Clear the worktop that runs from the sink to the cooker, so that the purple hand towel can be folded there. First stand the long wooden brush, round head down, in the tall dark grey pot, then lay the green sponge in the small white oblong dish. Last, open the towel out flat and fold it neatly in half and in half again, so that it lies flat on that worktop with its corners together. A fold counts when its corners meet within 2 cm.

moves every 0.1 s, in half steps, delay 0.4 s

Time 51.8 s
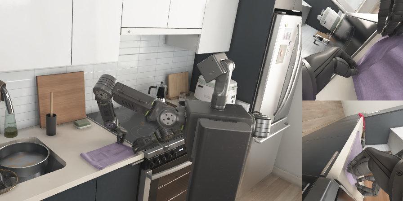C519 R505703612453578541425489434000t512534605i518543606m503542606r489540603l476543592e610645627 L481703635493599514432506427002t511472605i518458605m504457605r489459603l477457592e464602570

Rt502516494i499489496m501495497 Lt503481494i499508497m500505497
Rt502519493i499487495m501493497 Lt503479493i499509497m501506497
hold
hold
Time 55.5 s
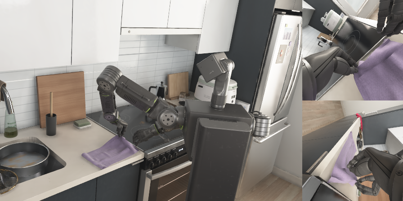C519 R504691613454579541425490434000t510539602i520541605m502542606r489542602l477544592e612644628 L481691635494599514432506427000t512469606i519458605m503458607r489462603l477460592e468591568

R505516525493506492500t501495500i499504499l501505500e497512495
R503510517m501501500e497510495
Rt501500501i499500499
hold
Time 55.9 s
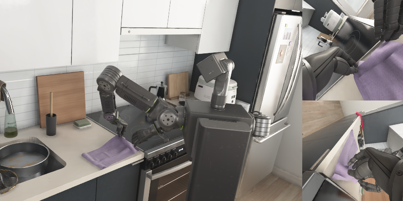C519 R505693615456581539424490436009t510529604i520550607m502551606r489550603l476552592e612645628 L481691635494599514432506427000t512469606i519458605m503458607r489462603l477460592e468591568

R503500498i499500500
R503508498500500500500t501501500i499500500m501500499
R503518498e498522492
R503526498e498532489
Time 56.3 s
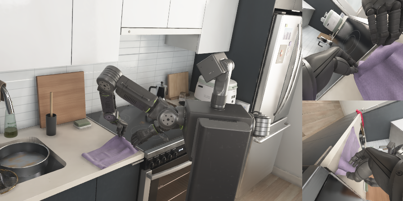C519 R505696619461584537422490438023t511521604i519557606m503557606r489557603l477559592e612646627 L481691635494599514432506427000t512469606i519458605m503458607r489462603l477460592e468591568

R502528496e499538487
R502528496e498536485
R502526499e498534485
R502518499
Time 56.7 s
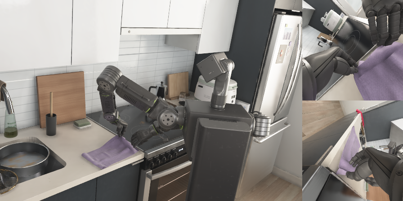C519 R505697619461584537422490439023t512522604i518557606m504557605r489557603l477559592e612647627 L481691635494599514432506427000t512469606i519458605m503458607r489462603l477460592e468591568

hold
hold
Rt501502500i500496500m500498500r500496500l500497500
Rt501504500i500494500m500495500r500494500l500495500
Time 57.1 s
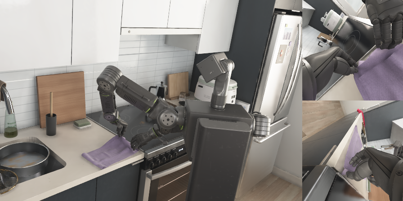C519 R505702619461584537422490439022t512522604i518557606m504557605r489557603l477559592e612653625 L481691635494599514432506427000t512469606i519458605m503458607r489462603l477460592e468591568

Rr500494500
Rt500503500i500492499m500495500r500494499l500494499
Rt500503500i500492499m500495500r500494499l500494499
Rt500503500i500492499m500495500r500494500l500494500
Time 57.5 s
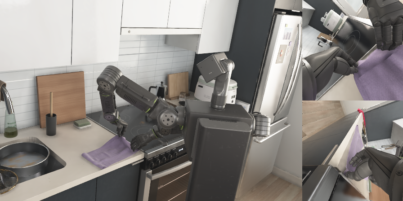C519 R505703619461584537422490439022t512522604i518557606m504556605r489556603l477558592e612655624 L481691635494599514432506427000t512469606i519458605m503458607r489462603l477460592e468591568

Rt500503500i500493499m500495500r500495500l500496500
Rt500503500i500493499m500495500r500495500l500495500
Rt500504500i500493499m500495500r500495500l500495500
Ri500493499m500495500r500495500l500495500
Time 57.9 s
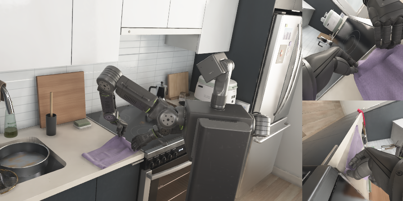C519 R505703619460584537422490438012t513527604i518551606m504550605r489548602l477551591e612655624 L481691635494599514432506427000t512469606i519458605m503458607r489462603l477460592e468591568

Rt500504500i500492498m500495500l500495500
Rt500504500m500495500
Rt500504500
Rt500506500
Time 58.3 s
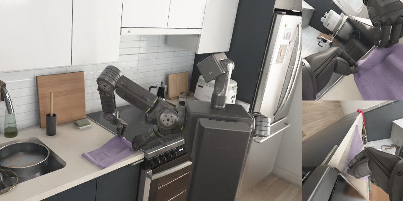C519 R505703619460584537422490438003t513530604i518547606m504544605r489542602l477545592e612655624 L481691635494599514432506427000t512469606i519458605m503458607r489462603l477460592e468591568

Rt500507500
Rt500508499
Rt501507497m500498498
Rt502514496i499490497m500496498
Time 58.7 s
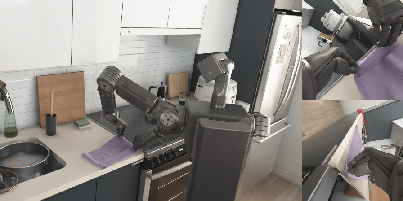C519 R505703619460584537422490439000t512532605i518543606m504539606r489539602l476540592e612655624 L481691635494599514432506427000t512469606i519458605m503458607r489462603l477460592e468591568

Rt502519493i498488495m500494497
R503502498t502519493i498488495
Ri499490496
Rt504514495i501493497m501496497
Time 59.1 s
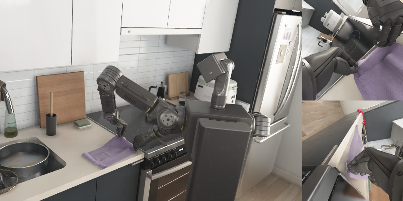C519 R505703619460584537422490439000t512535606i518544606m504539606r489539602l476540592e612655624 L481691635494599514432506427000t512469606i519458605m503458607r489462603l477460592e468591568

Rt503509497i501495498m501497498 L502498496
Rt503510497i500494498
Rt503512496m501496498
Rt503514495i500493497
Rt503515495i499492497m501495498
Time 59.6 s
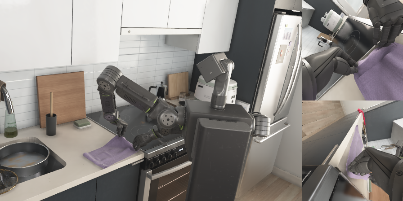C519 R505703619461584537422490439000t510537605i517540605m502539606r489539602l476540592e612655624 L481691635494599514432506427000t512469606i519458605m503458607r489462603l477460592e468591568

R502494496t503517494i499491496m502495497e499504498
R504482491t503517494i498490496m502494497e501512495
R502468487e505518492
R502458485t503514495i499491496m500494497e504522491
R504456484498500501500t504516494i501489496e502518492
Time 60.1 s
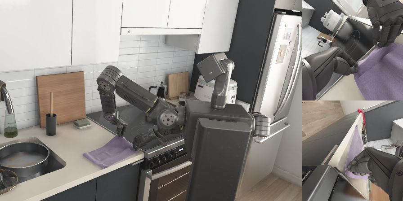C519 R505703619461584537422490439000t510538605i518541605m502539606r489539602l476540592e612655624 L481691635494599514432506427000t512469606i519458605m503458607r489462603l477460592e468591568

R503456486t504517493m501494496e501506497
R504466488
R503478493t501497500i498501500m501502499r500503500l500504500
Rt501497500
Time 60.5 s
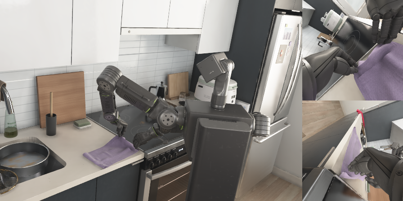C519 R505700618461584537422490439000t510538605i516542605m503540607r489539602l476540592e613657623 L481691635494599514432506427000t512469606i519458605m503458607r489462603l477460592e468591568

Rr500503500
Rt502501499i499498499
Rt501502499
Rt501503499i500497499
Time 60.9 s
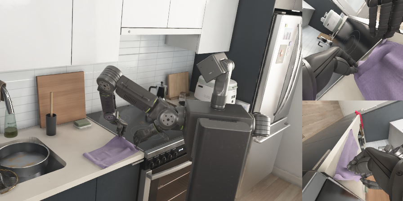C519 R505694616460584536422489439000t511539604i519542606m503541606r489540602l477542592e614658623 L481691635494599514432506427000t512469606i519458605m503458607r489462603l477460592e468591568

Rm500499499
hold
Rt501502499i500498499
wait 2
R499516503505498504500i500498500
R498534508509496507500
R497546511510494508500e501534483
R499546510509496507500e500542477
R499540505t500500499i500499499m499500500e500538477
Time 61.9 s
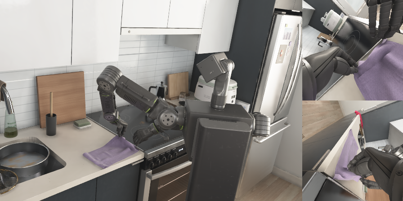C519 R505694616460584536422489439000t511538603i519543605m503542605r489542602l476544592e614658623 L481691635494599514432506427000t512469606i519458605m503458607r489462603l477460592e468591568

R501532502 L504500500
R500522496 L510508505500506500500
R500510493t501502499 L518516515497510499500
R499506491t502511497i500495498m501494499r500496500l500496500 L525522522497516499500
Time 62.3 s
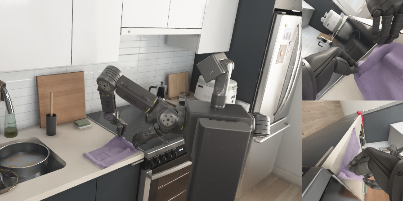C519 R504699618457582538424489436000t511538603i519543606m503542605r489542602l476544592e614662621 L481691635494599514432506427000t512469606i519458605m503458607r489462603l477460592e468591568

R500504488t503517495i499493497m501493498 L527526526497516499500
R500504488m502493498 L528526523497516499500
R502504487t503515495 L524524521498516501500
R502504487 L525522518499516498500
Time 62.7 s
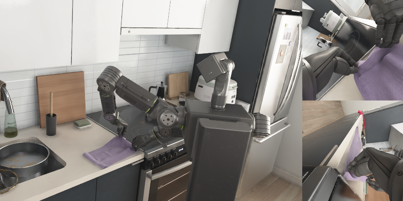C519 R504703618456581539424489436000t510536603i518539605m502542605r489542602l476544592e614665619 L481692636494599514431506428000t512469606i519458605m503458607r489462603l477460592e468592570

R501504486 L522520517499514498500
R499504487t504515495i498496498m501493496 L521520515499514498500
R499502487 L518520515499512498500
R500486488 Lt501495498i499500500m500499499r500495500l499496500
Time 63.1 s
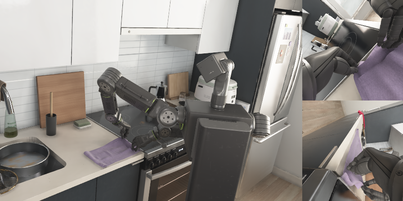C519 R503703617456580539424489436000t510540604i519535603m502541607r489538602l476540592e613665619 L486697640496599512425505435000t512469606i519458605m503458607r489462603l477460592e468595577

R503466493t504515494 Lt501504499i499491501m500490499r499489501l498486501
R515450505498500497500t503507498i499500500m501499498r500505501l499504501 L504502500500502500500t501511499i500482501m500484499r499483501l498480500
R534444517494500494500t502491501i500510502m500510500r499513501l499512501 Lt501513499i500483500m500486499r500483500l500484500
R562446533489502490500t502481500i501520502m500514500r499520501l500517500 Lt500509500i500491499r501489499l501492499
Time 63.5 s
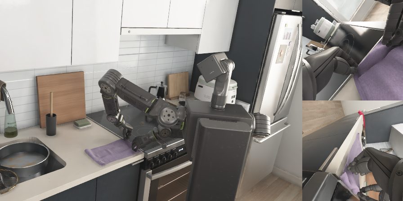C519 R503703616456581540424490436000t510539604i518535603m503541607r489538602l476540592e613666618 L489700643497599512420505440000t512469606i519458605m503458607r489462603l477460592e468598582

R584452547485504486500t502480500i501518501m500514499r500513500l501516499 L503496498t500503500r501495499l502497499
R598456558481506484500t502485500i499514499r501509499e573452547
R603460567479506480500i499506499m501505499e575440548 L501494497
R602464577478508478500e572440543 L501480495l500499500
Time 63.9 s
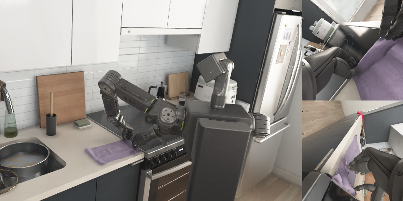C519 R505698616457582539424490436000t510540604i518540605m503544607r489543603l475544593e614663621 L490702644498599511418505442020t513477604i518444606m503444605r488446603l475443592e468600583

R599470583478508478500 L505462490
R594474591476510479500 L518456471
R592478594476510479500 L531462447499498498500
R587482595476510479500 L544478422
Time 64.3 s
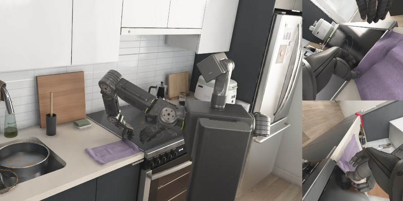C519 R519691624465588532421491439025t512521604i518558606m503558606r489558602l476560592e625657628 L490701644498599511418505442026t513480604i518441605m503441605r489441602l477440591e468599584

R581484589476510479500 L549490407496496498500
R569486576481508484500 L555498402496496498500
R554488559486506488500 L554502403496496498500
R535492535490504492500 L547510418496498498500
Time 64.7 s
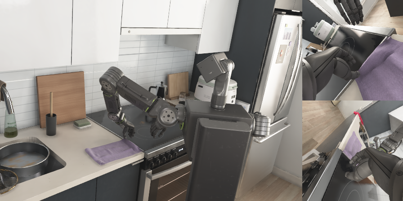C519 R534687638476595522418492444026t513520604i518559606m504559605r489559602l476560592e635651632 L492696641498599512419505442026t513480604i518441605m503441605r489441602l477439592e469594580

L537514438
L523514461
hold
hold
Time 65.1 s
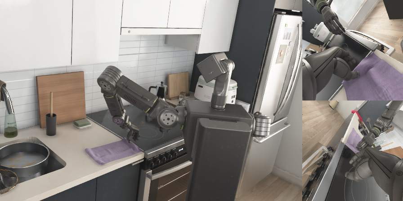C519 R546685650486598511414494449026t513520604i518559606m504559605r489559602l476560592e639648633 L499695626499599510420505440026t513480604i518441605m503441605r489441602l477439592e468592569

hold
hold
L480498493499498498500t500506500i500494500m500494500r500494500l500495500
L458500488497498499500t500511500i500489500m500489500r500489500l500490500
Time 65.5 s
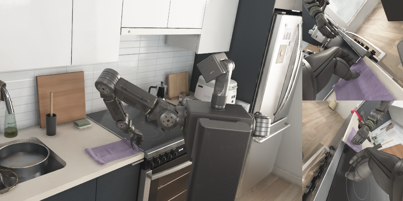C519 R548684653488599509414494450026t513520604i518559606m504559605r489559602l476560592e639647633 L504697618500600509420505440026t513480604i518441605m503441605r489441602l477439592e466594564

L437500484496498498500t500514500i500486500m500486500r500486500l500488500
L429500482495500499500
L424500482495500499500
L424500482495500499500
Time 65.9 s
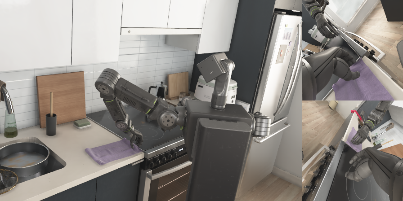C519 R548684653489599509414495450026t513520604i518559606m504559605r489559602l476560592e639647633 L503697618500600509420505440032t513482605i518438605m503438605r489438602l477436592e466593564

L424500482495498499500
L426502481495498499500
L433506482
L442510486496500500500
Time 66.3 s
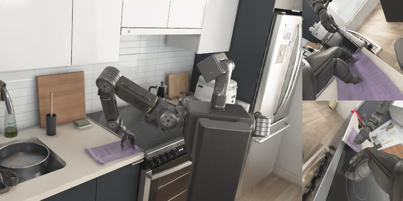C519 R548684652489599509414495450026t513520604i518559606m504559605r489559602l476560592e639647633 L491698615501600506421505439055t513494605i518427605m503426605r489426602l477426592e468591564

L461518489
L474526492
L490530495498498501500
L495528496
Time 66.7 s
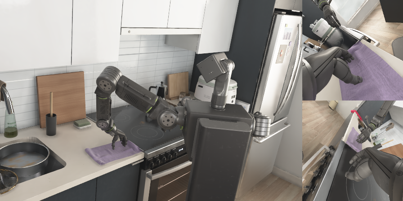C519 R548684652489599509414495450026t513520604i518559606m504559605r489559602l476560592e639647633 L480698613503600504421504439056t513495605i518426605m503426605r489426602l477426592e468591565

L498520485500496500500
L495510473500494500500
L492510463500490500500
R495500496 L489510458500490500500t503503500
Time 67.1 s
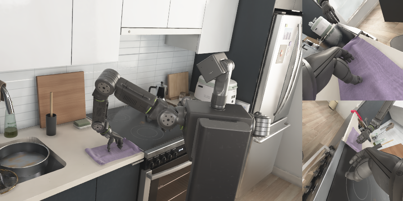C519 R548684653489599509414495450026t513520604i518559606m504559605r489559602l476560592e639647633 L475702612503600502421503438056t513495605i518426605m503426605r489426602l477426592e466594566

R478504478502504499500 L490510457502488499500t504504500
R457508456500506500500 L491506458501490497500t505505501
R432514429501510502500e463502497 L494484471501492497500t506505501
R414518411501514502500e451494497 L500462488t505497501i500503500m500503500r500502500l500503500
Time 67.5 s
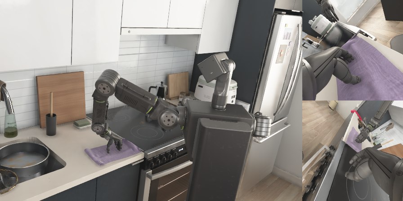C519 R548684653488599509414494450026t513520604i518559606m504559605r489559602l476560592e639647633 L475703610502600502423502436053t509492604i518426605m503426605r489426602l477426592e466595565

R404522399501516502500e439490495 L512454528504496500500t502489500i500509500m500508500r500508500l500509500
R402522395499516503500 L528456567507498503500i500512500m500512500r500512500l500512500
R404524394499516503500 L542470601509496504500t499489500i500512500m500512500r500512500l500505500
R404524399499516503500 L547480621510496505500t500497500i500502500m500501500r500506500l500502500
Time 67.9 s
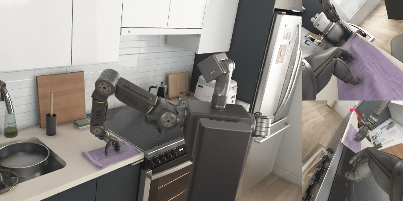C519 R541686646489599510412495453026t513520604i518559606m504559605r489559602l476560592e636648633 L473703603502600502427502432057t513495605i518426605m503426605r489426602l477426592e466593561

R412526411 L548488627512496504500t500491498i500504499m500501499r500504500l500503500
R422528423501508502500 L546492624512496504500t500498500i500502500m500503500l500503500
R437530438e433524466 L540498602510496505500t500498500m500502500
R450526448e446534465 L532504577t500494499i500505500m500503500
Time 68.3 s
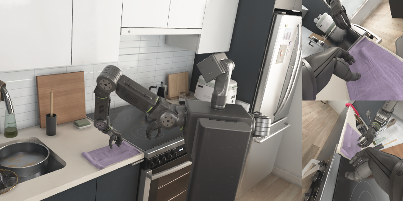C519 R525690630489599510408494461026t513520604i518559606m504559605r489559602l476560592e626647632 L476697614500600505428503431031t513483605i518439605m503439605r489438602l477436592e468589562

R468518466e465530472 L521504546507498503500t500501500i499500500m500500501
Li500499500m500502500
Li500498500m500501500
hold
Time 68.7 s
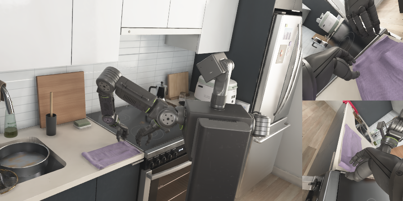C519 R512695619490599511406494465026t513520604i518559606m504559605r489559602l476560592e613649627 L483696633497600510429505430026t513479604i518441605m503440605r489441602l477439592e467592570

hold
R499508494500502500500t500502500i500497500m500497500r500498500l501498500 L503510501t500498500i500502500m500503500r500503500l500503500
R494518490500504500500t500505499i500497499m500499499 L505518501t500497500i500501500m500501500
R491526489t500502500i500498500m500498500 L505526501t500492498i500504499m500502499l500502500
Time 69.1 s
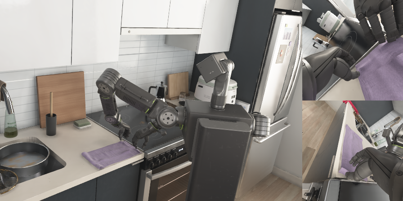C519 R509697615489599511406494465026t513520604i518559606m504559605r489559602l476560592e609653624 L485697637496599511429506429025t513479604i518441605m503441605r489441602l477439592e467595573

R493528492t500505499i500498499l500499500 L503528501t499500500i500501500m500501500
R497528495t501509498i500495499m500498500 L502528499t500496499i500503500m500502500
R502526496t500499500i499500500m500499500e496522486 L503526498t500503501i500500501m500500501
R502520496i500502501e497520488 L503518498t500498500i500501500m500501500
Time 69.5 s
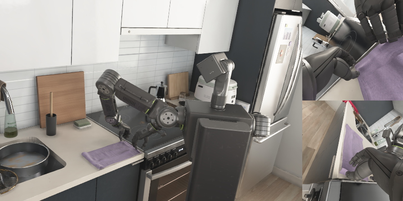C519 R508698615490599511406494466021t513523604i518556605m504557605r489557602l477559592e609653623 L485698637496599512429506429022t513478604i518443605m503443605r489443602l477442592e466596573

R503510498 Lt500503501i500499500m500499500
Rt500497501
Rt500499501i500497500m500497500r500497500l500497500 Lt500500501i500502500m500503500r500503500l500503500
Rt501501501i500495500m500495500r500495500l500495500 Lt501498501i500504500m500505500r500506500l500505500
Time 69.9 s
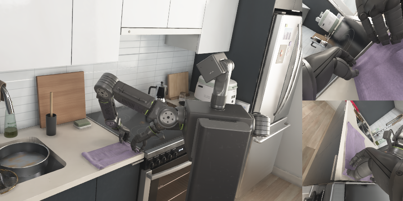C519 R507702614490599511406494467014t513528603i518553604m504556605r489557602l477558592e608656622 L485702638497599512429506429018t513475603i518445605m503444605r489444602l477442592e465601574

Rt501502501i500494500r500495500l500495500 Lt501497501i500504500l500505500
Rt501502501i500494500m500495500r500495500l500495500 Lt501496500i500505500m500505500r500506500l500506500
Rt501503500i500494500m500495500r500495500l500495500 Lt501495500i500505500m500505500r500506500l500505500
Rt501505500i500494500m500495500r500495500l500495500 Lt501494500i500505500m500505500r500506500l500506500
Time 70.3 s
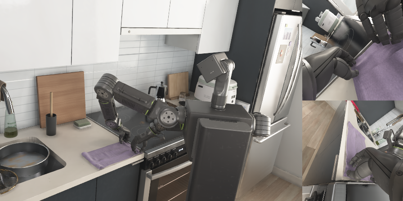C519 R508703614490599512406494467016t512526604i518555605m504554605r489555602l477557592e608657621 L485703638496599512429506430017t512475604i518445605m503445605r489445602l477443592e465602574

Rt501505500i500493500m500495500r500495500l500495500 Lt501494500i500505500m500505500r500506500l500506500
Rt500505500i500493499m500495500r500495500l500495500 Lt501492499i500505500m500505500r500506500l501506500
Rt500505500i500493498m500495500r500495500l500495500 Lt501492499i500505500m500505500r500506499l501506500
Rt500505500i500494498m500495500r500495500l500495500 Lt500492499i500505499m500505500l501505500
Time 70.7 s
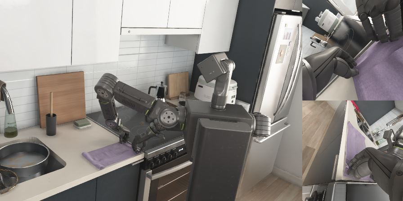C519 R508703614490599512406494467008t512528604i518548606m504548605r489549602l477550592e607657621 L485703637496599512429505429010t512474605i518451605m503451605r489453603l476450592e465601574

Rt501506500m500495500r500494500l500495500 Lt500492500i500506499m500506500
Rt501506499 Lt500491499r500501500
Rt501507499i499501500m500498499l501498500 Lt501491497i499503499m500503498
Rt502509497i499497499m500497498 Lt502482495i499507497m501505497
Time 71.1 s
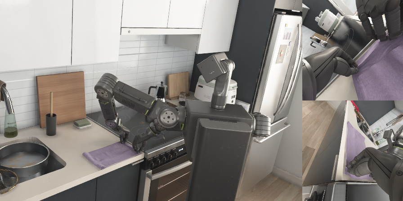C519 R508703614489599512406494467000t512533605i518541605m504542606r489543602l476544592e607657621 L485703637496599512429505429000t512470605i518457606m503457606r489460602l477458592e465601574

Rt502514494i499494497m500496497 Lt503477492i498510495m501505497
Rt503516493i499492497m500494497 Lt503476492i499511495
hold
hold
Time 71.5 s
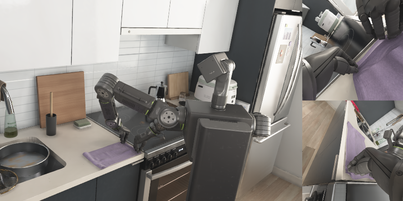C519 R508703614489599512406494467000t511536605i518541605m503540606r489538602l477540592e607657621 L485703637496599512429505429000t511469606i518459605m503461605r489462602l477460592e465601574

Rt503515494i499491496m502495497
hold
Rm502494497
hold
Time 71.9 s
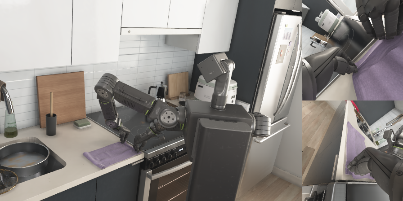C519 R508703614489599511406494467000t511539604i518541605m502539606r489538602l477540592e608657621 L485703638496599512429506429000t510468606i515460604m504463605r489462602l477460592e465602574

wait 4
R503490498 L500490500
R503476498 L499476498
R503460498 L500462500
R502452496 L502454496
R504452495 L505452497t504481495i502506498m499503499
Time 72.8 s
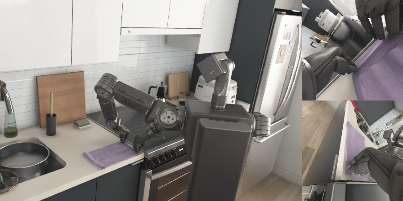C519 R508703614489599512406494467000t512539604i520540605m504540606r489538602l477540592e607657621 L485703638496599512429506429000t510468606i515460604m504463605r489462602l477460592e465601574

R502458496 L502456496t504486496i502504499
R501470497 L501470497m500503499
R502484499t501497500i498502500m499502499r500504500l500504500
hold
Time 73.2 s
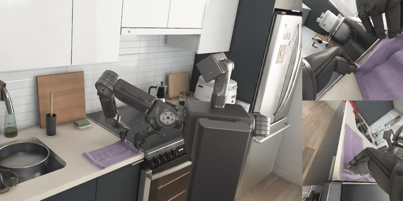C519 R508699614490599511406494467000t512539604i520540605m504540606r489538602l477540592e608655622 L485699638496599512429506429000t509467606i515461604m504462605r489462602l477460592e466597573

Rt501502499i498498499m500500498
Rt501507498i498495499
Rt501505499i499496499r500501500
Rm500499500
